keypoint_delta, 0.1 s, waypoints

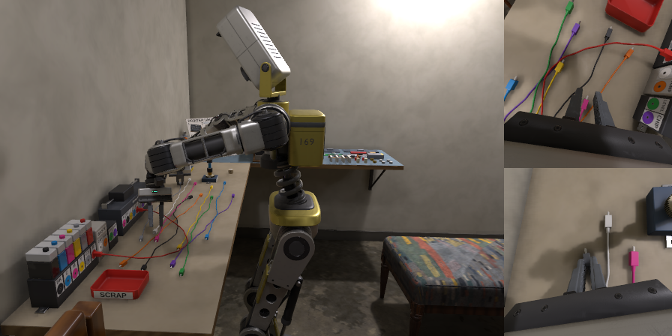R -376 562 1805, -12 85 52, 98 0 21, 10. L -326 502 1140, 7 90 -42, -98 0 -17, 21. Base. Camera 579, 0 26 97, 100 -1 0

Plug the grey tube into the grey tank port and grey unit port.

R500500500511500503490500498 L498507503506501499505501504 B500500500
